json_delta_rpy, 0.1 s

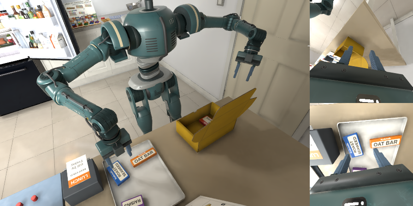R 428 -413 950, 1 1 -100, -9 100 1, 70. L 405 289 1029, 18 -49 -85, 87 48 -9, 51. Base. Camera 836 -453 1513, -69 36 -63, 52 85 -8

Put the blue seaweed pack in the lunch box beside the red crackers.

{"right": {"position": {"x": 0.2, "y": -2.9, "z": -3.1}}}
